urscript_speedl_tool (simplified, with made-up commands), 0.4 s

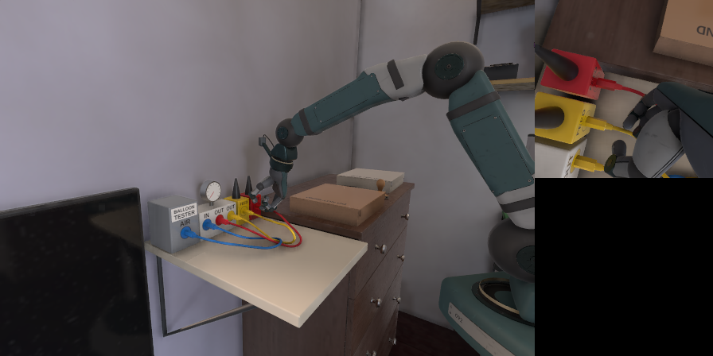R -33 232 758, -73 68 -13, 56 69 46, 10, tips 17 30 106, 17 66 108, 6 44 76. Base. Camera 298, 0 19 98, 100 0 0

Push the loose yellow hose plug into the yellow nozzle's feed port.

speedl(in_tool([-0.087, -0.060, -0.137, 0.04, -0.34, -0.63]), a=5)
rq_move(228)
set_thumb([0.000, 0.000, 0.000])
set_index([0.000, 0.000, 0.000])
set_middle([0.000, 0.000, 0.000])
set_base([0.000, 0.000, 0.000])
